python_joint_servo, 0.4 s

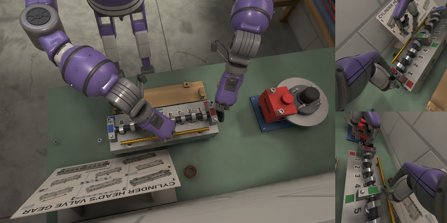R joints 110 3 -97 49 99 -48 -8, 641 92 160, 0 0 -100, 62 78 0, 8, tips 15 30 124, 15 63 125, 6 43 74, -10 40 66. L joints 108 63 -91 90 88 -49 1, 575 296 160, 0 0 -100, -90 44 0, 8, tips 15 -30 124, 15 -63 125, 7 -43 74, -10 -40 66. Torso joints 471. Base. Camera 843 51 868, -35 9 -93, 19 98 3
right.servo_j([1.928, 0.056, -1.689, 0.847, 1.730, -0.836, -0.146])
right.gripper.move(0.008)
right.move_thumb(0.015, 0.030, 0.124)
right.move_index(0.015, 0.063, 0.125)
right.move_middle(0.006, 0.043, 0.074)
right.move_ring(-0.010, 0.040, 0.066)
left.servo_j([1.882, 1.103, -1.596, 1.569, 1.531, -0.853, 0.020])
left.gripper.move(0.008)
left.move_thumb(0.015, -0.030, 0.124)
left.move_index(0.015, -0.063, 0.125)
left.move_middle(0.007, -0.043, 0.074)
left.move_ring(-0.010, -0.040, 0.066)
torso.move(0.471)
base.move(0.000, 0.000, 0.000)

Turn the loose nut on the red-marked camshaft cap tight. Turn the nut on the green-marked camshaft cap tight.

right.servo_j([1.960, 0.093, -1.747, 1.042, 1.640, -0.789, 0.062])
right.move_thumb(0.016, 0.030, 0.125)
right.move_index(0.015, 0.064, 0.125)
right.move_middle(0.006, 0.043, 0.073)
right.move_ring(-0.010, 0.041, 0.065)
left.servo_j([1.905, 1.089, -1.637, 1.674, 1.436, -0.844, 0.180])
left.move_ring(-0.010, -0.040, 0.065)
torso.move(0.472)
